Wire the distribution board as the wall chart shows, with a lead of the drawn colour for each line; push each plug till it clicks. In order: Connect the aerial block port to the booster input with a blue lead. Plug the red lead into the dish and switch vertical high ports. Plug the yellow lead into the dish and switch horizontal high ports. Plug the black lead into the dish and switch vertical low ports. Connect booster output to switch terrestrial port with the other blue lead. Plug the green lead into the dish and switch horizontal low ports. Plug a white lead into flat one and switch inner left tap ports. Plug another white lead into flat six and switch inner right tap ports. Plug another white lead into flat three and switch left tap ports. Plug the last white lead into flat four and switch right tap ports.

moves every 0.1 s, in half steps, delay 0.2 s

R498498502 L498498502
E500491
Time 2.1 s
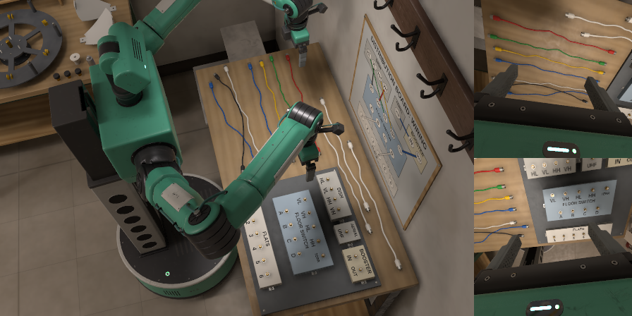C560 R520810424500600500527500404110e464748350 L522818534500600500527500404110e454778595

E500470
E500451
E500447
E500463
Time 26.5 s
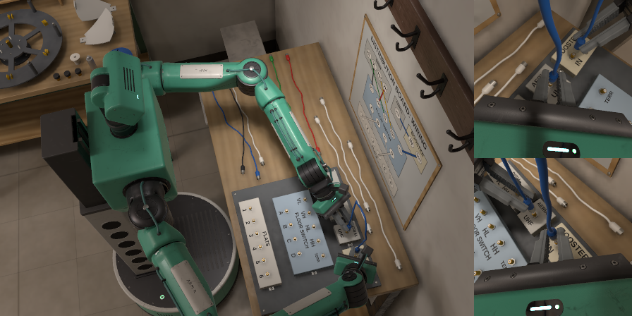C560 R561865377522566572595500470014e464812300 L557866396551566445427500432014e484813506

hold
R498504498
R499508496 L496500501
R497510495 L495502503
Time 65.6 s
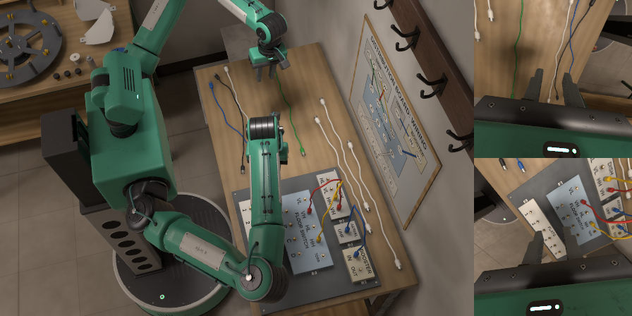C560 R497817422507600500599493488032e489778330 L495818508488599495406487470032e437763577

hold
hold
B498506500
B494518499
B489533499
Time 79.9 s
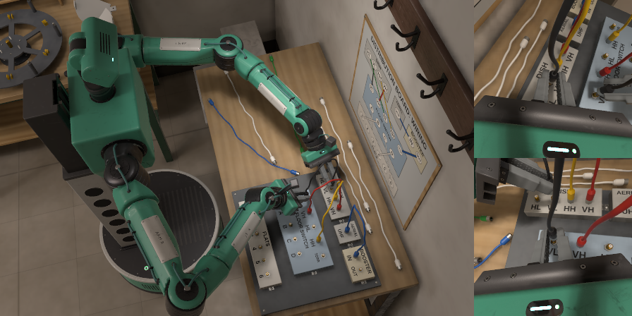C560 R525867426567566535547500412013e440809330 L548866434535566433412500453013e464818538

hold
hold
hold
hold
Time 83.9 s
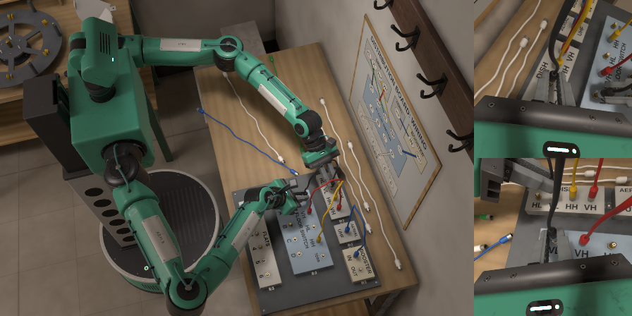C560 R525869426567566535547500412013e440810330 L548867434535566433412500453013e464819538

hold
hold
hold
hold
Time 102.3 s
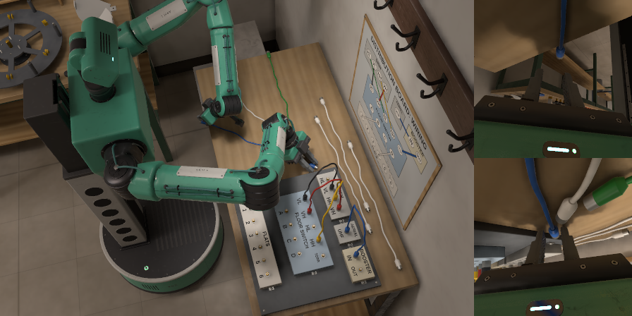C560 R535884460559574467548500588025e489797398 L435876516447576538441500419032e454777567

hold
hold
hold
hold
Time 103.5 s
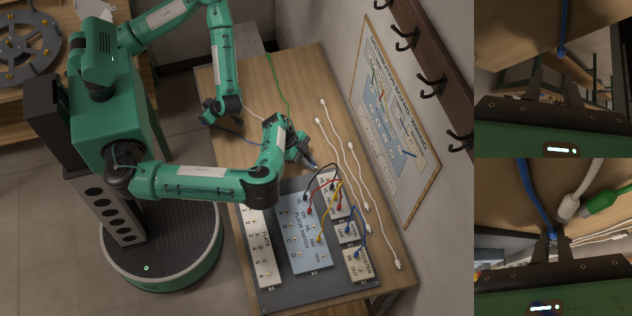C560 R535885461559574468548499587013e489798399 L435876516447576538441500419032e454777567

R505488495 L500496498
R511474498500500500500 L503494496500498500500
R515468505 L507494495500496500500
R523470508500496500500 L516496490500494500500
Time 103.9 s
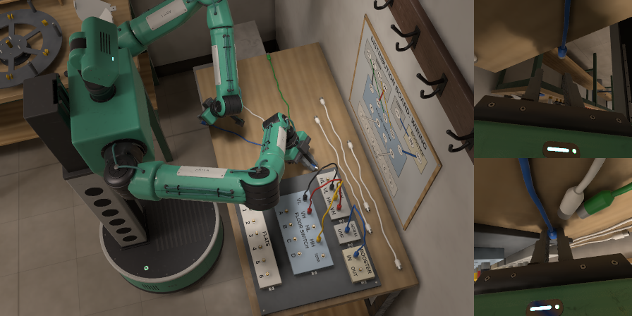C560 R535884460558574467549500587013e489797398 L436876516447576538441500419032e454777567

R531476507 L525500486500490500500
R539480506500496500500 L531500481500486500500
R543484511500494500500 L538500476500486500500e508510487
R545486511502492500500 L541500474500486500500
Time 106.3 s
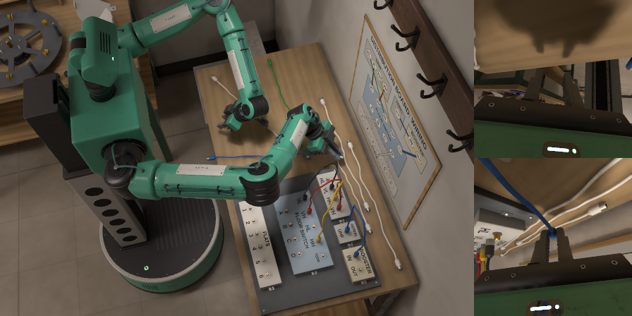C560 R556874464560575473541500591013e489795400 L453876506440575526461500408032e458785565

hold
hold
hold
hold
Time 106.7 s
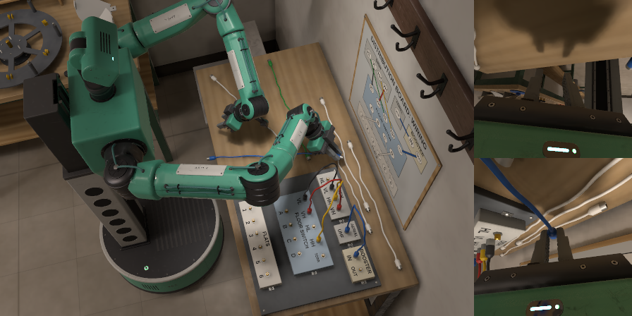C560 R556874464560575473541500591013e489795400 L453875506440575526461500408032e458785565

hold
hold
hold
hold
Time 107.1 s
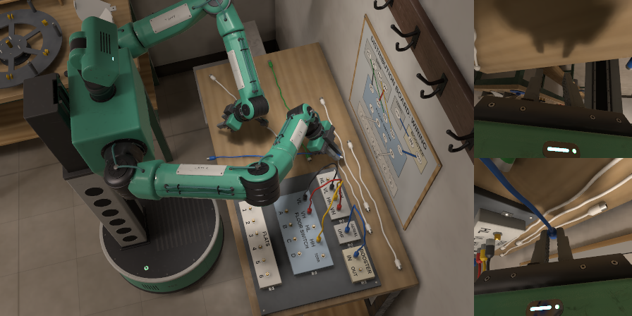C560 R556874464560575473541500591013e489795400 L453876506440575526461500408032e458785565

hold
hold
hold
hold
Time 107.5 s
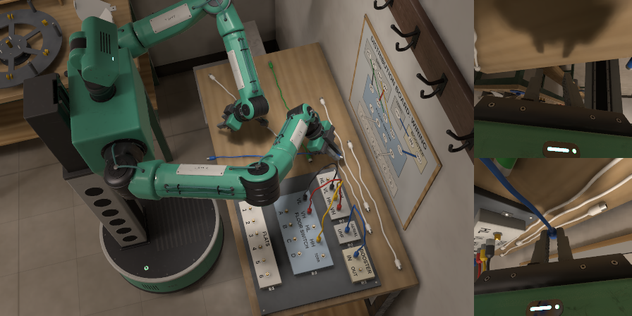C560 R556874464560575473541500591013e489795400 L453876506440575526461500408032e458785565

hold
hold
hold
hold
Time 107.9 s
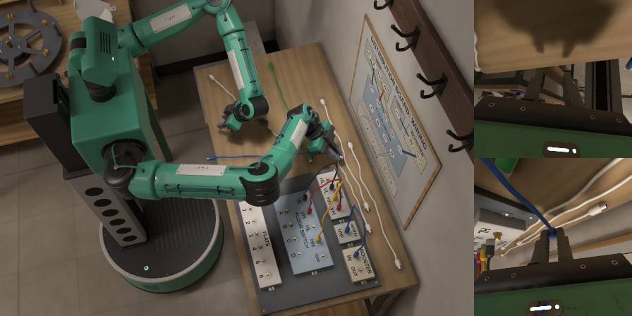C560 R556874464560575473541500591013e489795400 L453876506440575526461500408032e458785565

hold
hold
hold
hold
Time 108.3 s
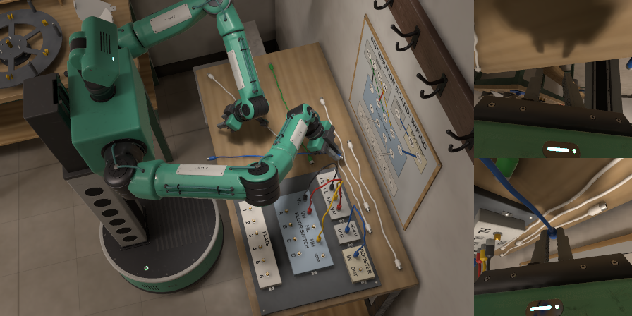C560 R556874464560575473541500591013e489795400 L453876506440575526461500408032e458785565

hold
hold
hold
hold
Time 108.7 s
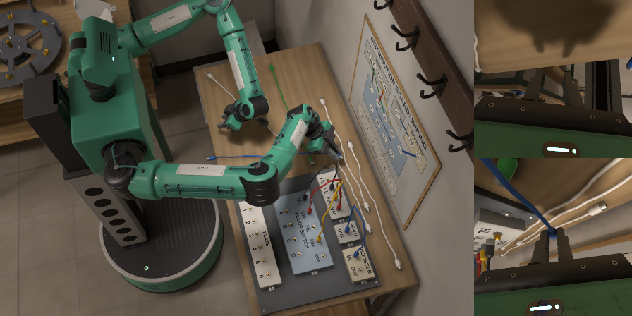C560 R556874464560575473541500591013e489795400 L453876506440575526461500408032e458785565

hold
hold
hold
hold
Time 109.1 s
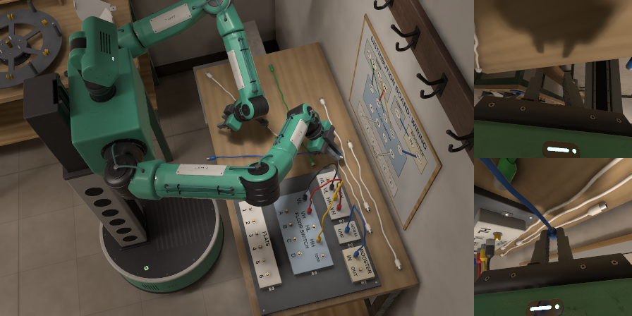C560 R556874464560575473541500591013e489795400 L453876506440575526461500408032e458785565

hold
hold
hold
hold
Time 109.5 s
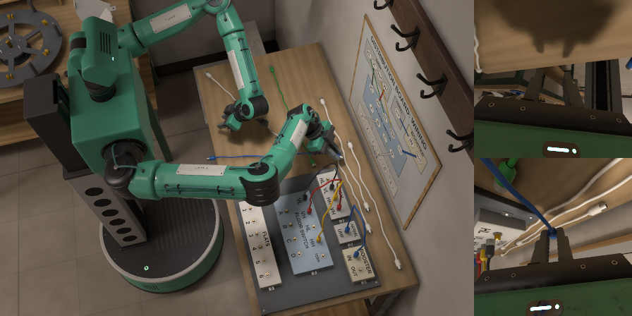C560 R556874464560575473541500591013e489795400 L453876506440575526461500408032e458785565

hold
hold
hold
hold
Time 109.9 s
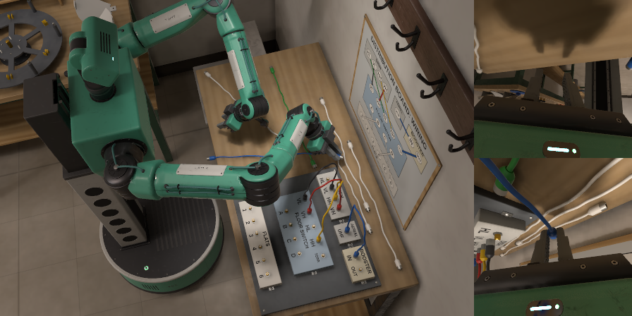C560 R556874464560575473541500591013e489795400 L453876506440575526461500408032e458785565

hold
hold
hold
hold
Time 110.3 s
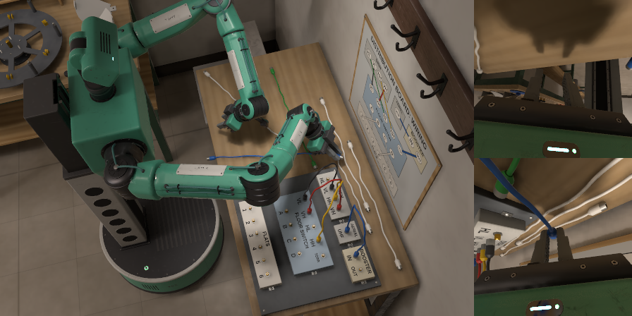C560 R556874464560575473541500591013e489795400 L453876506440575526461500408032e458785565

hold
hold
hold
hold
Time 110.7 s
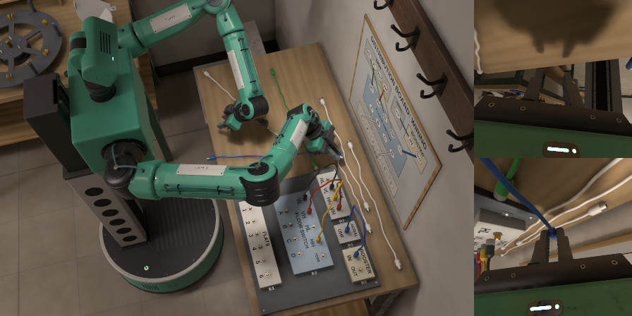C560 R556874464560575473541500591013e489795400 L453876506440575526461500408032e458785565

hold
hold
hold
L496500497498496500497
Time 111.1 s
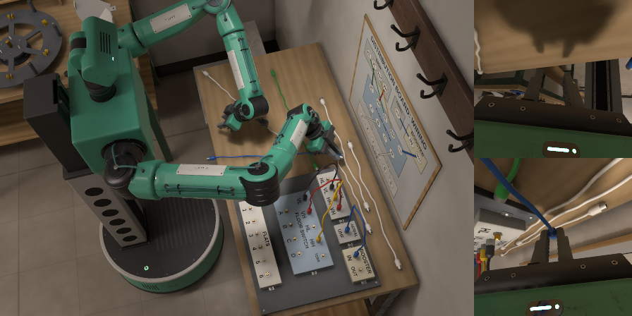C560 R556874464560575473541500591013e489795400 L453876506440575526461500408032e458785565

L488500474498486498500
L480500448501476496500
L475500429499470494500
L472500421499466494500
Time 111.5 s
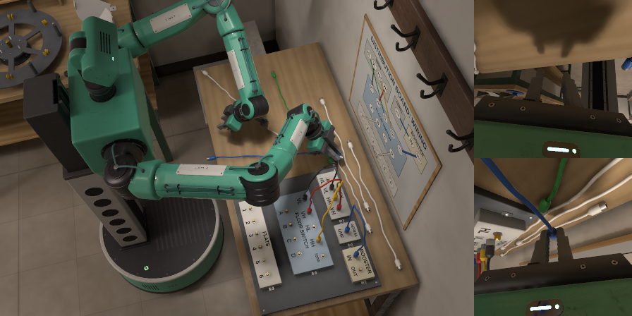C560 R556874464560575473541500591013e489795400 L452876503439576523465500406029e458786565

L472502421499464494500e508522487
L472502423497464493500e508526491
L475502429497468495500
L480500438499472496500
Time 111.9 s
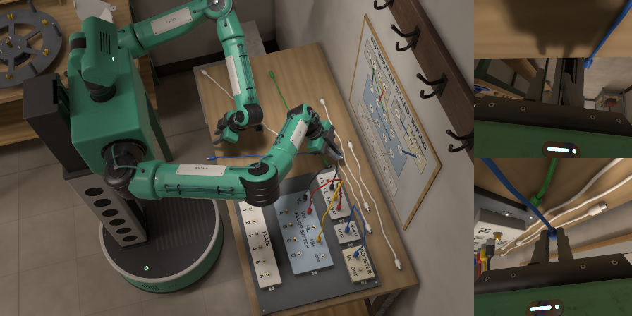C560 R556874464560575473541500591013e489795400 L447876486438578507490501401029e459788561

L488498464498482498500
L494498489
R498498502
hold
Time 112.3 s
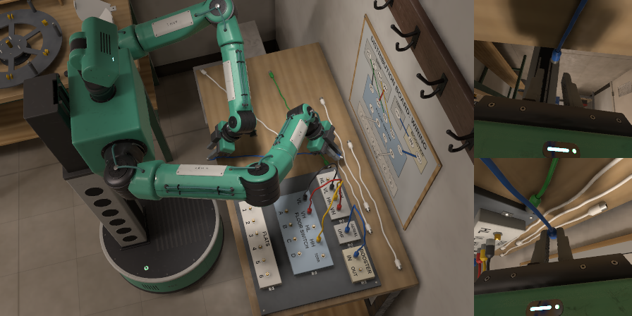C560 R556874464560575473541500591013e489795400 L443876473440580494510500400029e460789557

hold
hold
hold
hold
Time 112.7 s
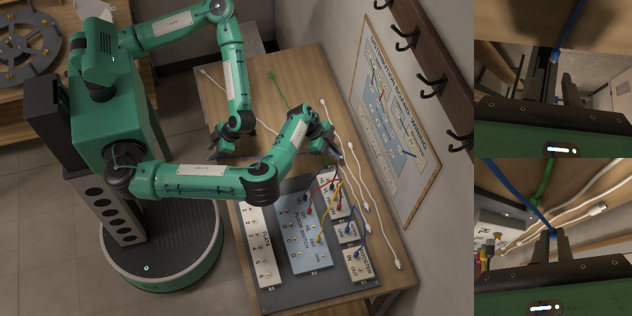C560 R556874464560575473541500591013e489795400 L443877473440580494510500401029e460790558

hold
hold
L500516500502500500497
L502534500
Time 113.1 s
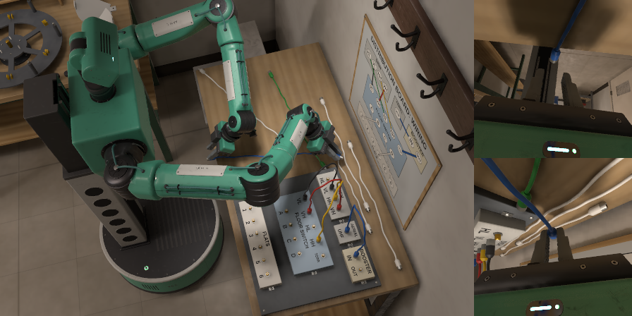C560 R556874464560575473541500591013e489795400 L443877473440580494510499401029e460790558

L502534500
L502528502
L500522502500500500500
L500518502e503512494
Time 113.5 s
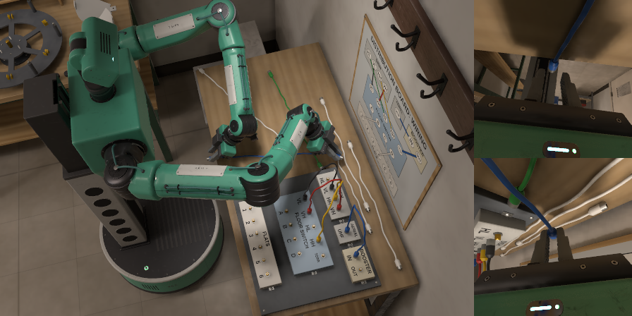C560 R556874464560575473541500591013e489795400 L444882473440580494510501400026e462794556

L500510502
hold
hold
hold
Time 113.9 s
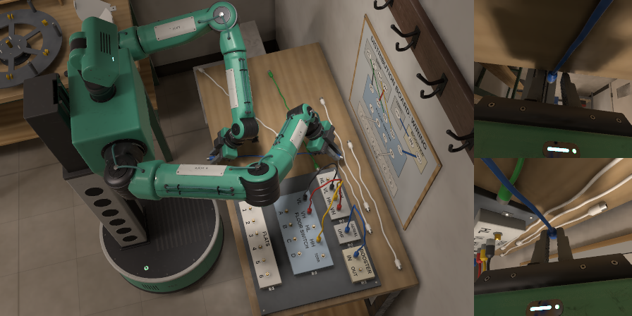C560 R556874464560575473541500591013e489795400 L444886473440580494510501401026e462796555

hold
hold
hold
hold
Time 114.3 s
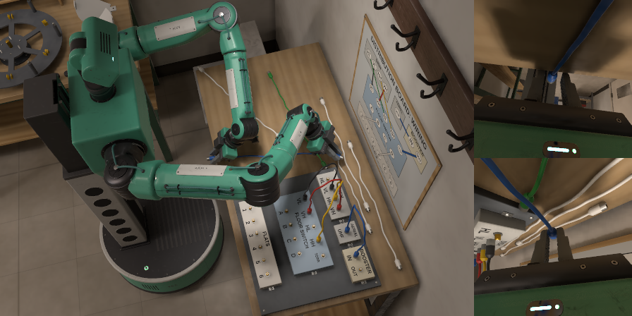C560 R556874464560575473541500591013e489795400 L444886473440580494510501400026e462796555

hold
hold
hold
hold
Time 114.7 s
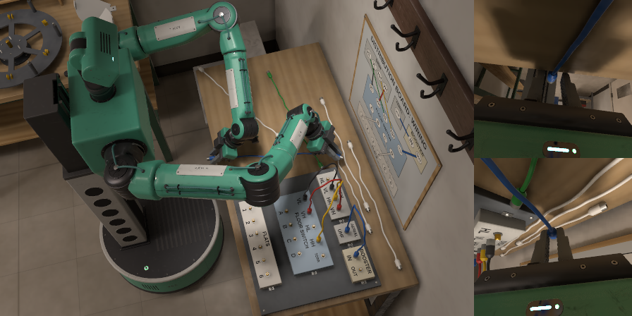C560 R556874464560575473541500591013e489795400 L444886473440580494510501400026e462796555

hold
hold
hold
hold
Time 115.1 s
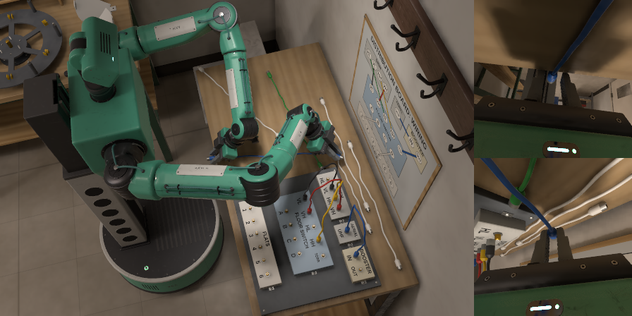C560 R556874464560575473541500591013e489795400 L444886473440580494510501400026e462796555

hold
hold
hold
hold
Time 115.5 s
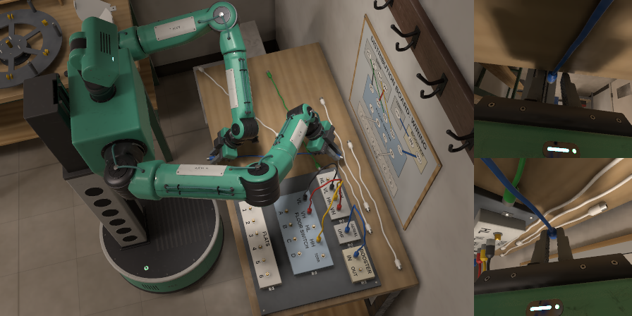C560 R556874464560575473541500591013e489795400 L444886473440580494510501400026e462796555

hold
hold
hold
hold
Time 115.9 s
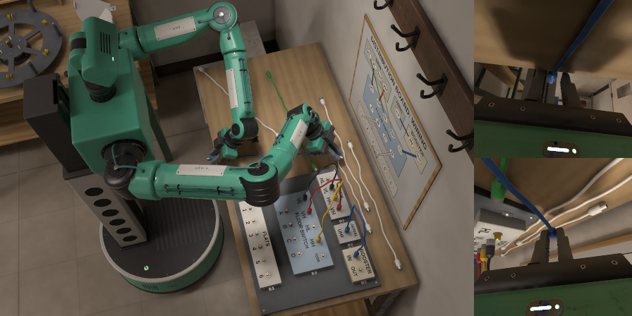C560 R556874464560575473541500591013e489795400 L444886473440580494510501400026e462796555

hold
hold
hold
hold
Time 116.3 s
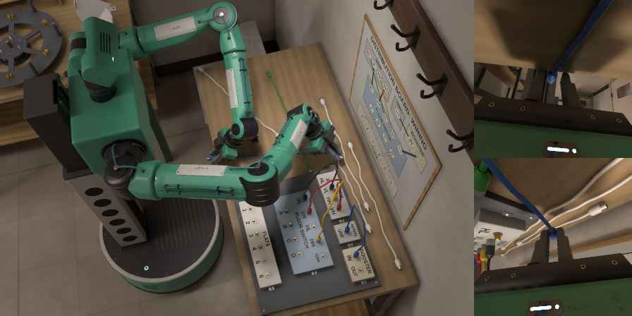C560 R556874464560575473541500591013e489795400 L444886473440580494510501400026e462796555

hold
hold
hold
hold
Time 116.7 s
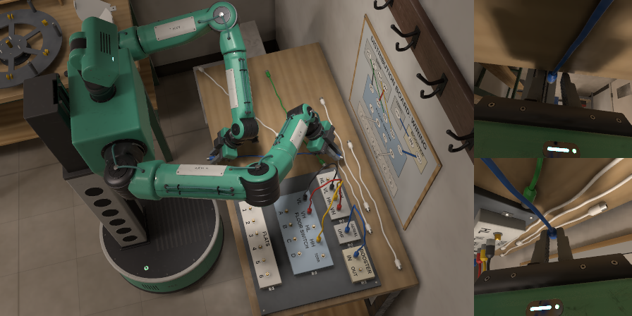C560 R556874464560575473541500591013e489795400 L444886473440580494510501400026e462796555

hold
hold
hold
hold
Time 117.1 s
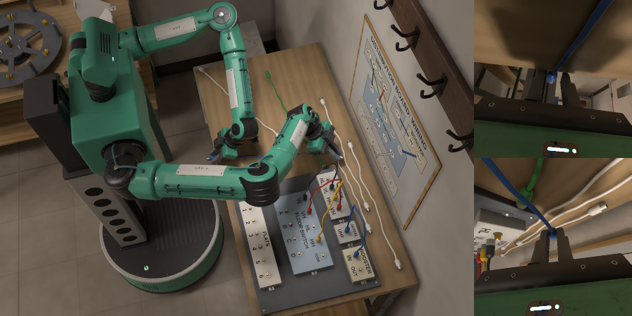C560 R556874464560575473541500591013e489795400 L444886473440580494510501400026e462796555

hold
hold
hold
hold
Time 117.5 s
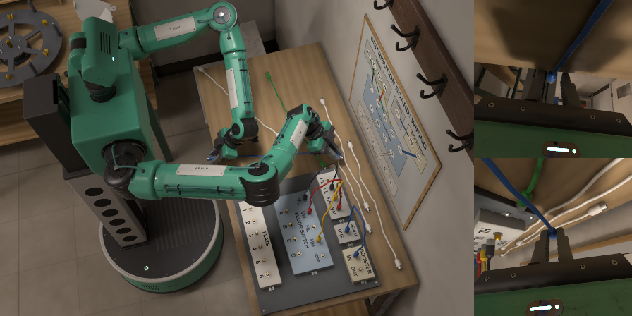C560 R556874464560575473541500591013e489795400 L444886473440580494510501400026e462796555

hold
hold
hold
hold
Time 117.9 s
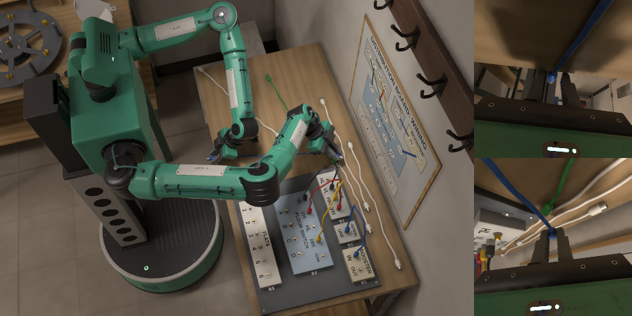C560 R556874464560575473541500591013e489795400 L444886473440580494510501400026e462796555

hold
hold
hold
hold
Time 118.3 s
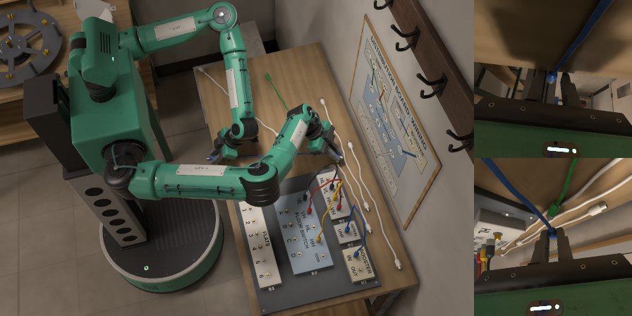C560 R556874464560575473541500591013e489795400 L444886473440580494510501400026e462796555

hold
hold
hold
hold
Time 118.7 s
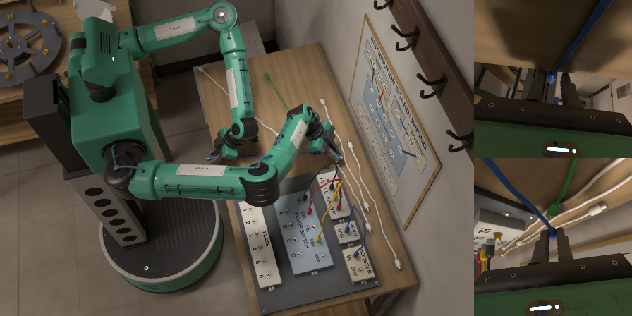C560 R556874464560575473541500591013e489795400 L444886473440580494510501400026e462796555

hold
hold
hold
hold
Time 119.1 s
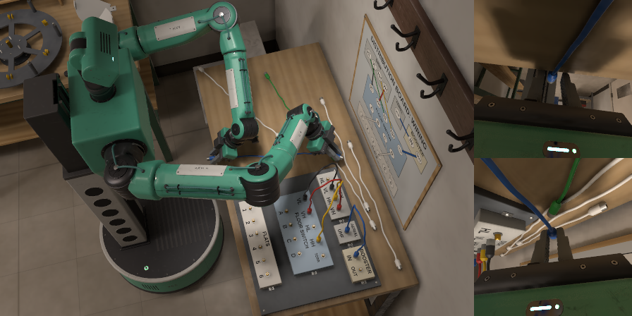C560 R556874464560575473541500591013e489795400 L444886473440580494510501400026e462796555

hold
L498498502500500500474
hold
hold
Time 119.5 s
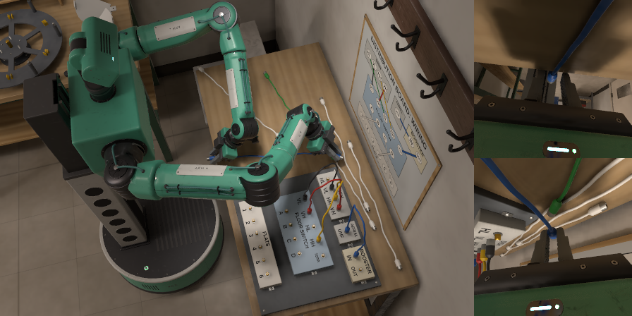C560 R556874464560575473541500591013e489795400 L444886473440580494510501400026e462796555

hold
hold
hold
hold
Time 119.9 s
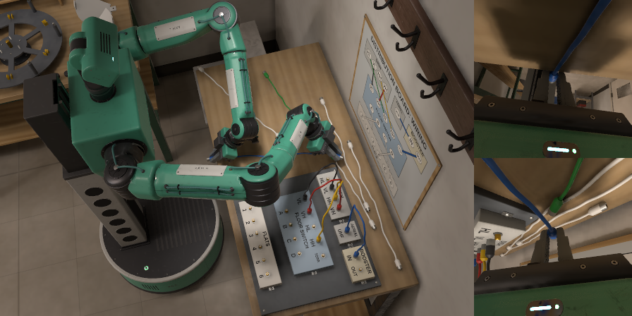C560 R556874464560575473541500591013e489795400 L444886473440580495510501400013e462796555

hold
hold
hold
hold
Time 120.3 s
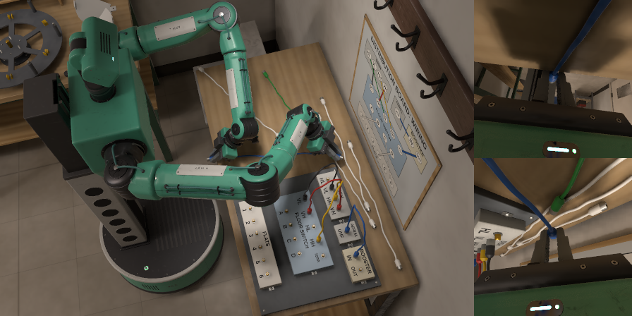C560 R556874464560575473541500591013e489795400 L444886473440580494510501400013e462796555

Le501514506
L498498500e503542521
Le501564529
Re501500506 L498500502e497574532
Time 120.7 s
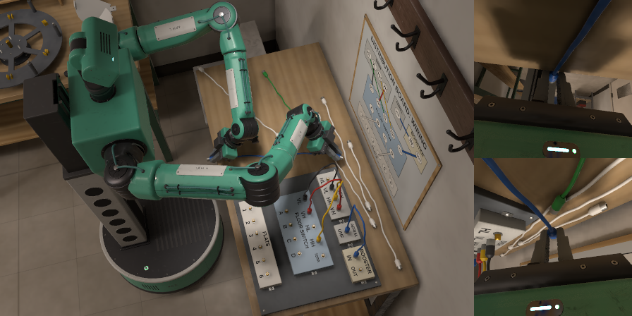C560 R556874464560575473541500591013e489795400 L444886473440580495510501400013e462797556

Re501500506 Le495580530
Le494578523
Le491580521
L498498500e487580518
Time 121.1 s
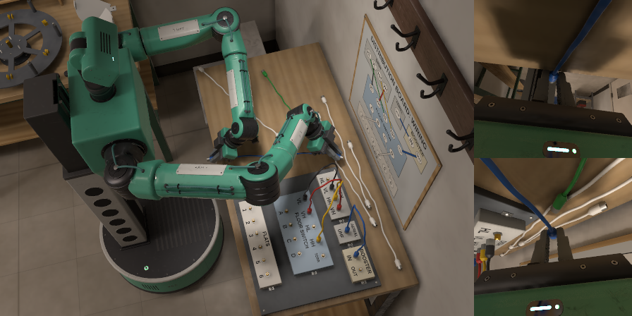C560 R556874464560575473541500591013e489794401 L444886473440580495510501400013e462812562

R498486502503500507500 L498488500499500494500e490546513
R498476502506500515500 L496476501501500484500
R498462500509500520500 L494458501501500480500
R496456497511500520500 L494442499502502478500
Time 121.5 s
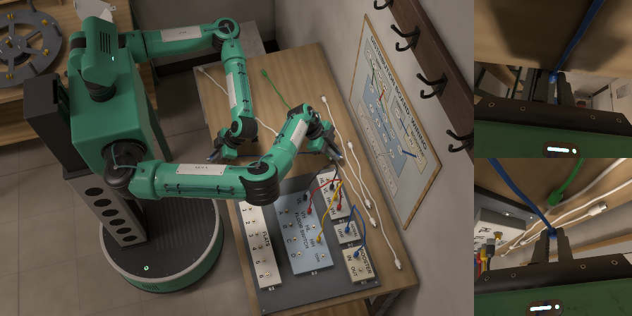C560 R556873464559577474541500591013e489794400 L444885473441581494510500401013e460826566

R497454495509500518500 L496426499503500480500
R499454494508500515500 L498414500503500484500
R499450492508500513500 L500408498500500486500
R499444492508502513500 L503406496501500484500e497424495
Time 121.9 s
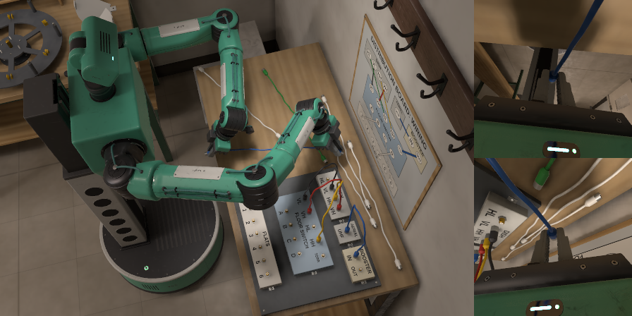C560 R556865464547586480541499591013e487791396 L444873473455589496510500400013e461814567

R498432486509502518500e491478491 L508406491501500482500
R499420480513502520500e490476486 L512408486502500478500
R500414474515502523500e489480482 L517412481502500476500
R499416467515502523500 L520414477502500476500
